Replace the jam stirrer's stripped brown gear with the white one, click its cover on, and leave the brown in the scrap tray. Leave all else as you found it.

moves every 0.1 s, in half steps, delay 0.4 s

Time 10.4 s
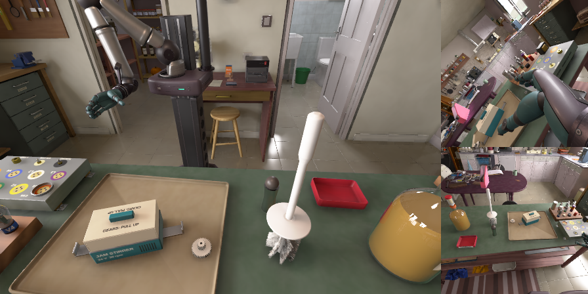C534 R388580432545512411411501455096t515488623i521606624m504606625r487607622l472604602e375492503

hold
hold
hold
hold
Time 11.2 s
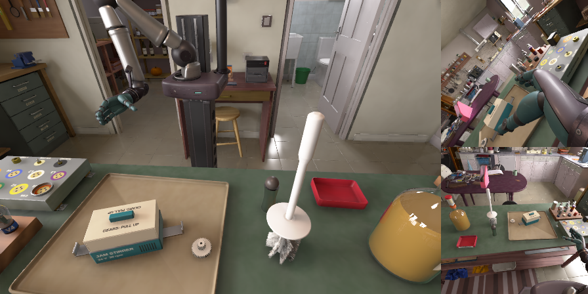C534 R402580420545511411411501455096t515488623i521606624m504606625r487607622l472604602e390493490

hold
Rr500499500
Ri501500500m501500500r500482501l500495503
Ri502500500r501452490l503467506
Rm502500500r502437461l507440489
Ri502500500r502455449l507442460
Rr502481459l502469454
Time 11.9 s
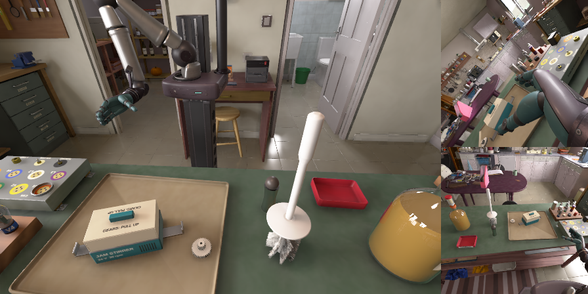C534 R403580420545511411411501455096t515488623i521606624m504606625r487607622l472604602e390493490

Rr501497482l501494468
Rr500499496l501501491
R502502500t500504501i500494501m500495500r500500495l501500496
R507502484503494505500t500512501i500485501m500488500
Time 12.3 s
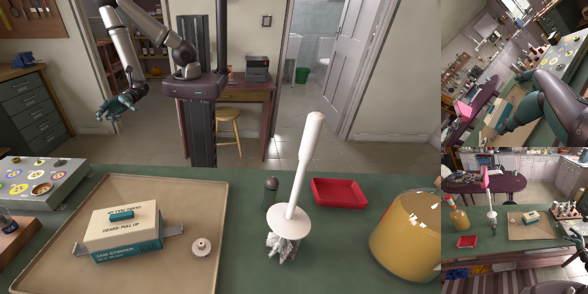C534 R403580420545511411411501455096t515488623i523606624m506606625r489542588l478545593e390493490

R513502464505488513500t500511501i500486501m500488500
R518504441509480523500t500513500i500489500m500488500
R524504425512474528500t500512500i500489500m500488500
R526504414515472531500t500513500i500489500m500488500
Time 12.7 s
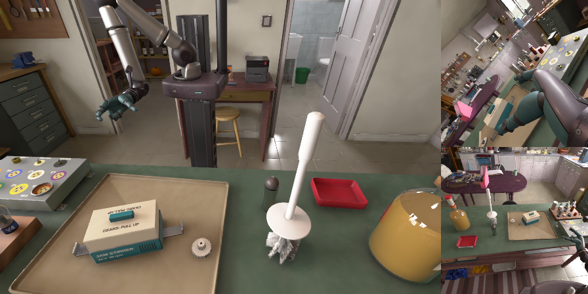C534 R403580420545511411411501455096t515488623i524604625m506605625r490540570l479539562e390493490

R529502411515470531500t500513500i500489500m500488500
R529504410515470531500t500512500i500488500m500488500
R529504410515470531500t500510500i500495500m500488500
R529504410516470533500t500508500i500494500m500495500
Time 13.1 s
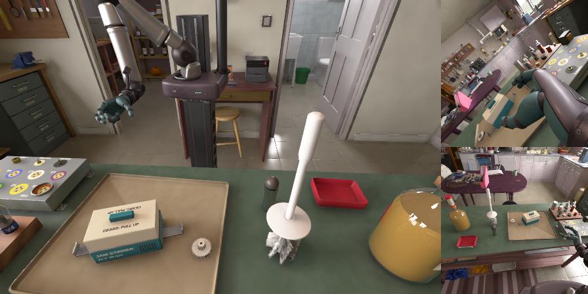C534 R406580411552520417416494446069t515504624i524587626m506590625r490540566l479539560e393491485

R529502411514472534500t500502500m500496500
R529502411514472534500t500499500i500498500m500499500
R531502411513470532500t500503499i500497499m500496499l500500499
R531502409515470531500t500502500i500499500m500499500l500501500
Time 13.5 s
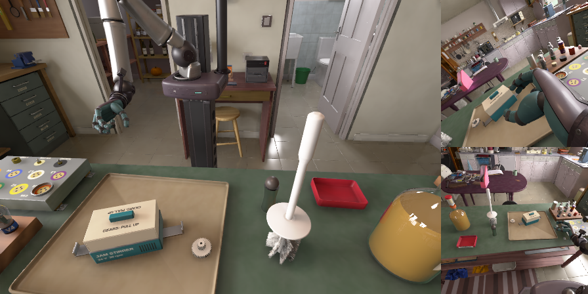C534 R411582396561538430429485431040t515519624i524573626m506574625r490540566l479539560e400487478

R531504409516470533500t500504499i500498499m500498499
R531504409516472533500t500500501i500501500m500501500l500500501
R531504409516472533500
R531504409513472532500
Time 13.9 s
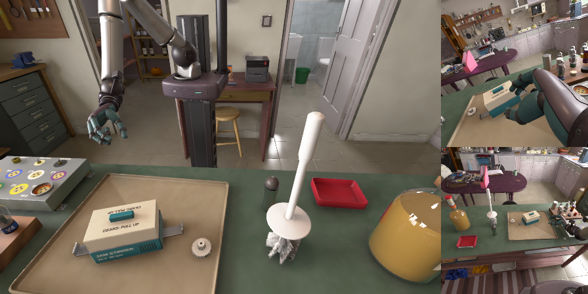C534 R416583381563555445447479418034t515521624i524570626m506571625r490540566l479539560e407486471

R531504409513470532500
R531504411513470532500
R533504411516470533500
R536506412516470533500
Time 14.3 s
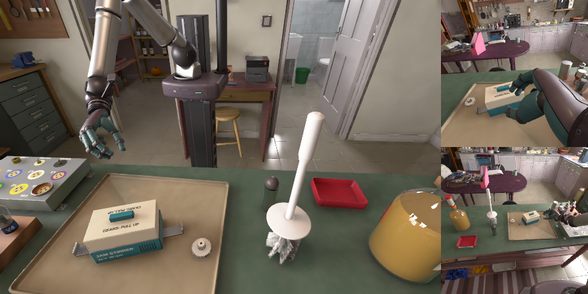C534 R421584365559571462467479408031t515524625i524570625m506570625r490540566l479539560e412488463

R535508410514470534500
R532516413514472534500
R531526417513472532500
R528544430515472531500
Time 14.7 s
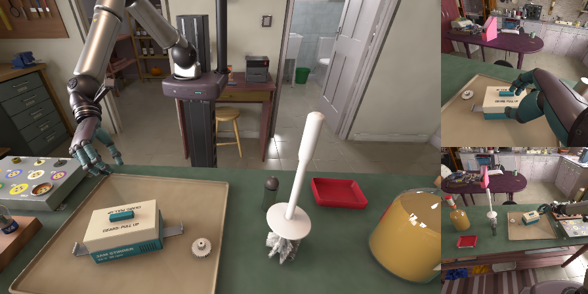C534 R426585350550584479488483402032t515523625i524570625m506570625r490540566l478539560e420492452

R523558448513472532500
R516556470509480523500
R507544486
R502524498501496504500
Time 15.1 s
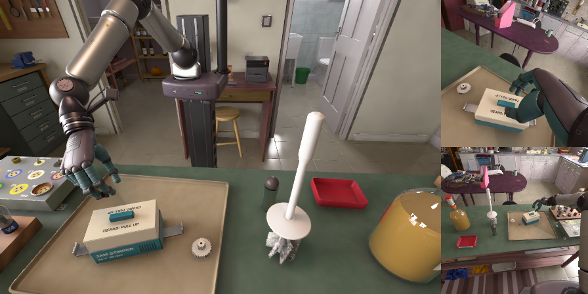C534 R431588335534594494508491401032t515523625i524570625m506570625r490540566l478539560e433501438

R498512502
hold
hold
hold
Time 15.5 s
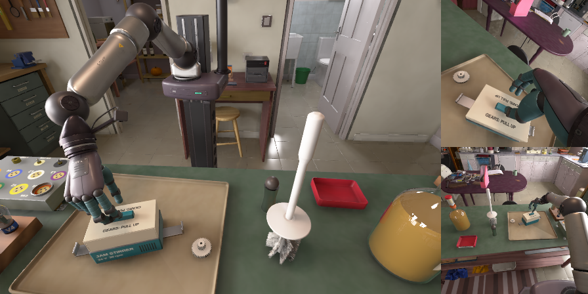C534 R434597328521598505522500402032t515523625i524570625m506570625r490540566l478539560e439514430

hold
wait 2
R497500505
hold
hold
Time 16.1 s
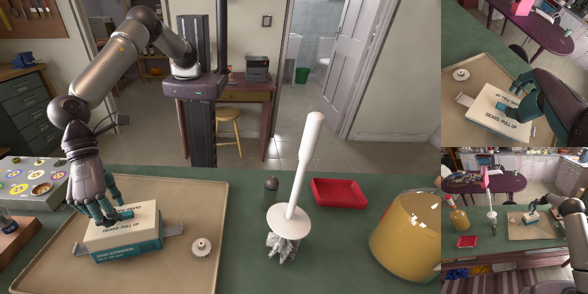C534 R434598328520598505522500403032t515523625i524570625m506570625r490540566l478539560e439515429

hold
R493514516
R489528525500502500500e483490508
R489538523e483496506
R495536513
R497526507
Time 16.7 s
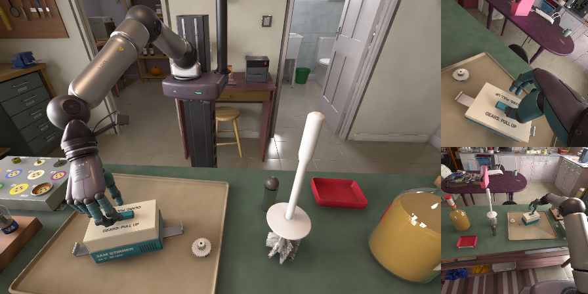C534 R434598328520598505522500403032t515523625i524570625m506570625r490540566l478539560e439515429

hold
hold
hold
R500506502t500507499i500496500m500496500
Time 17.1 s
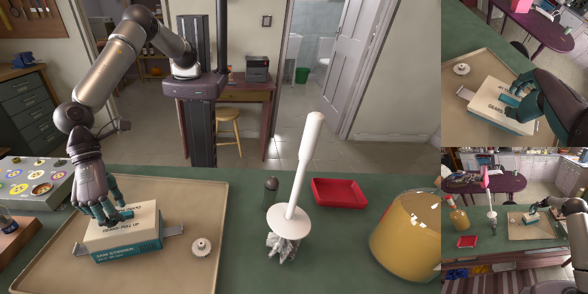C534 R432604331520598505521500402032t515523625i524570625m506570625r490540566l478539560e436514430

R500512500
R500512500i500496500m500496500
Rt500504500i500496500m500496500
Rt500503500i500496500m500496500
Ri500496500m500496500
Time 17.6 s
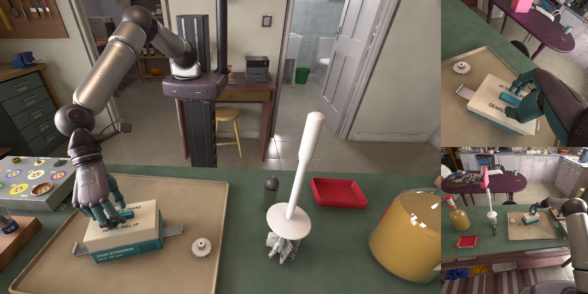C534 R432605331520598505521500402030t515524625i524570625m506570625r490540566l478539560e436515430

Rt500503500i500495500m500496500
Rt500503500i500496500m500496500
Rt500504500i500495500m500496500
Rt500501500i500499500m501500500
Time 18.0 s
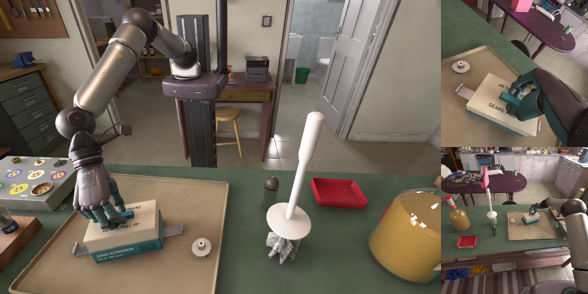C534 R432606331520598505521500402018t515531624i524564625m506564625r490540566l478539560e436516429

R501498504t501509497i499496498m500497498r500501499l500500498
R501496504t502518493i498492496m500493496r500500497l501500497
R500492502t502523491i498488496m499489495
R500488502i498488496r500500497l501501497
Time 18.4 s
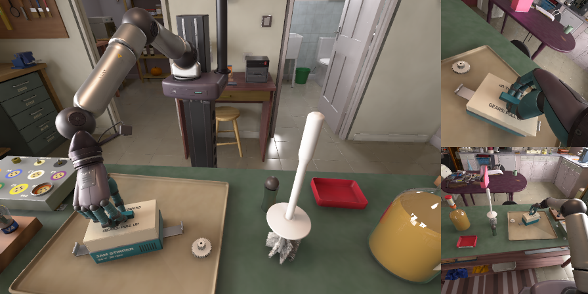C534 R432606331520598504521500402012t515533625i524560626m506560626r490540566l478539560e436516429

R498486502r500500497
R498490502r500500497l501500498
R498490502r500500497l500500498
R498490502r500500497l500500498
R498492502
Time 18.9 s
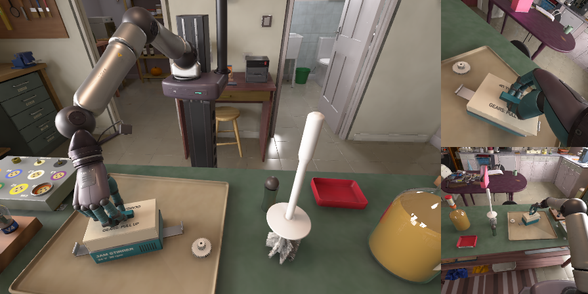C534 R433605331520598505521500402010t515535624i524560625m506560625r490540563l479539557e436515429

Rr500501498l500501498
hold
hold
Rr500501499l500501499
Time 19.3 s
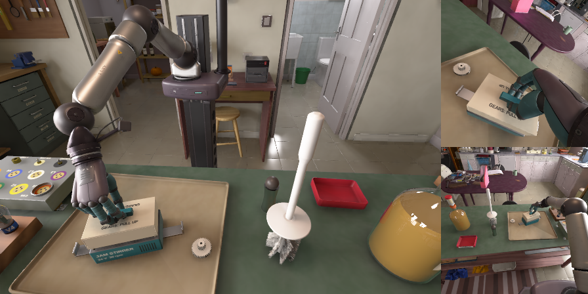C534 R433603331520598505521500402010t515535624i524559625m506560625r490540560l479540554e437514430

hold
R498486502t502520493i498489496m500491496r499501499l500501499
R498460502t502518493i498490496r499501499
R507440521t502517494m500492497
R520434553i498491497r500501499
R534446587t502516494e514396562
